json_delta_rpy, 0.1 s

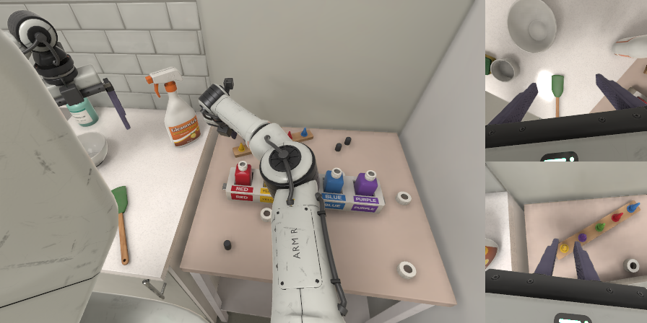R 716 -76 940, 45 -13 -88, -28 -96 0, 34. L 537 262 1098, 0 0 -100, 64 -77 0, 128. Base. Camera 98 -192 1538, 64 12 -76, 12 -99 -6

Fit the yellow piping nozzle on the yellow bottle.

{}
